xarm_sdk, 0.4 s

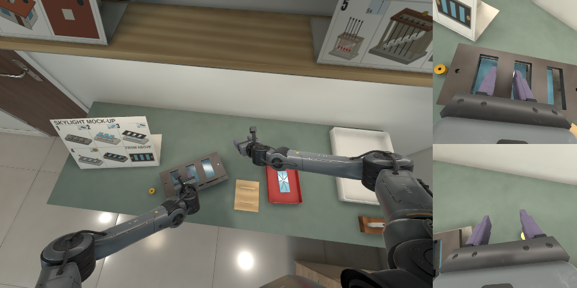R 521 -277 133, 67 -2 -74, -3 -100 0, 63. L 465 47 100, 70 1 -71, 1 -100 0, 38. Base. Camera 215 -21 975, 37 -14 -92, -36 -93 0
right.set_servo_cartesian([521.5, -277.4, 133.4, -180.0, -42.2, -1.5])
right.set_gripper_position(569)
left.set_servo_cartesian([464.9, 46.8, 99.8, 179.7, -44.6, 1.0])
left.set_gripper_position(339)
base.move(0.0, 0.0, 0.0)

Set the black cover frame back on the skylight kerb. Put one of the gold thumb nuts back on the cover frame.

right.set_servo_cartesian([521.8, -277.3, 133.6, -180.0, -42.2, -1.6])
left.set_servo_cartesian([464.7, 47.1, 84.3, 179.4, -44.7, 1.2])
left.set_gripper_position(244)
base.move(0.0, -0.1, 0.0)
